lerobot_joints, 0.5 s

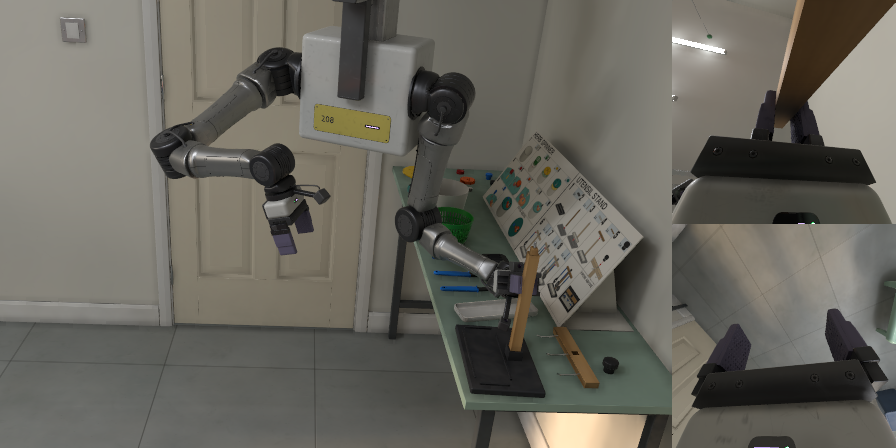R joints 65 20 -73 104 -103 85 -16, 453 29 263, -8 32 -94, 99 9 -6, 94. L joints -12 -13 57 108 132 -43 -119, 295 511 199, 83 33 44, -37 93 0, 21. Torso joints 437. Base. Camera 1690 609 932, -84 -33 -42, -39 92 6
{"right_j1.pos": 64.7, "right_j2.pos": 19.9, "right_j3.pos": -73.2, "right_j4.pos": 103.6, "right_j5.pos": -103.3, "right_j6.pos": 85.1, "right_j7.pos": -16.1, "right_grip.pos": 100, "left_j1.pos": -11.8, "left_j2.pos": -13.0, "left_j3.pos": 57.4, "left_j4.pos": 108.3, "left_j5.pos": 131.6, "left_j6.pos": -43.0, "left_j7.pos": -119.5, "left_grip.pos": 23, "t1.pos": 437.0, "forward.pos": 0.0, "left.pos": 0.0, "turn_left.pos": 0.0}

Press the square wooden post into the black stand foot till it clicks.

{"right_j1.pos": 64.6, "right_j2.pos": 19.9, "right_j3.pos": -73.2, "right_j4.pos": 103.6, "right_j5.pos": -103.4, "right_j6.pos": 85.0, "right_j7.pos": -16.1, "right_grip.pos": 100, "left_j1.pos": -12.0, "left_j2.pos": -13.0, "left_j3.pos": 57.1, "left_j4.pos": 108.8, "left_j5.pos": 131.3, "left_j6.pos": -42.2, "left_j7.pos": -118.8, "left_grip.pos": 52, "t1.pos": 437.5, "forward.pos": 0.1, "left.pos": -0.2, "turn_left.pos": 0.0}
